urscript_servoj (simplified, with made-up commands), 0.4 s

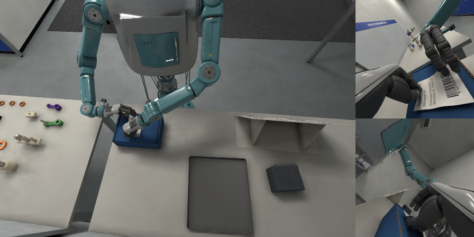R joints 6 34 -16 82 -52 73 77, 363 -157 932, 12 79 -60, 9 60 80, 24, tips 10 24 124, 21 62 125, 4 63 125. L joints 66 1 -91 66 72 -31 -8, 464 -151 917, 5 -16 -99, -31 94 -16, 0, tips 15 -45 123, 22 -51 126, 4 -49 124. Torso joints 403. Base. Camera 821 112 1791, -44 -3 -90, 2 100 -5
right: servoj([0.1061, 0.5893, -0.2787, 1.4368, -0.9068, 1.2751, 1.3364])
right: rq_move(191)
right: set_thumb([0.010, 0.024, 0.124])
right: set_index([0.021, 0.062, 0.125])
right: set_middle([0.004, 0.063, 0.125])
left: servoj([1.1553, 0.0255, -1.5938, 1.1503, 1.2500, -0.5470, -0.1420])
left: rq_move(255)
left: set_thumb([0.015, -0.045, 0.123])
left: set_index([0.022, -0.051, 0.126])
left: set_middle([0.004, -0.049, 0.124])
set_torso([0.403])
set_base([0.000, 0.000, 0.0000])

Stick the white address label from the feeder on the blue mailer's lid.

right: servoj([-0.1276, 0.7330, -0.2296, 1.8186, -1.0456, 0.9306, 1.5293])
right: rq_move(208)
right: set_thumb([0.015, 0.031, 0.124])
right: set_index([0.022, 0.062, 0.125])
right: set_middle([0.004, 0.062, 0.125])
left: servoj([1.1397, 0.0177, -1.5999, 1.1212, 1.2568, -0.5360, -0.1665])
left: set_thumb([0.016, -0.052, 0.120])
left: set_index([0.021, -0.042, 0.122])
left: set_middle([0.004, -0.046, 0.123])
set_base([0.000, 0.000, -0.0001])
